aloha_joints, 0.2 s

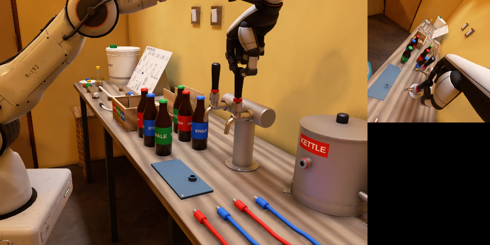R joints -5 38 44 -7 125 -137, 665 180 308, 2 0 -100, -23 97 0, 12, tips 25 43 155, 25 90 157, 9 62 105, -14 57 94, -30 55 85. Torso joints 412. Base. Camera 449 -704 467, 7 95 -31, 100 -6 1
[-0.083, 0.671, 0.760, -0.119, 2.188, -2.391, 0.09, 0.025, 0.043, 0.155, 0.025, 0.090, 0.157, 0.009, 0.062, 0.105, -0.014, 0.057, 0.094, -0.030, 0.055, 0.085, 0.412, 0.000, 0.000, 0.000]

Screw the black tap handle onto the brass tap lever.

[-0.088, 0.731, 0.664, -0.189, 2.309, -2.472, 0.09, 0.024, 0.042, 0.154, 0.025, 0.088, 0.156, 0.009, 0.062, 0.105, -0.014, 0.057, 0.093, -0.030, 0.055, 0.085, 0.412, 0.000, 0.000, 0.000]
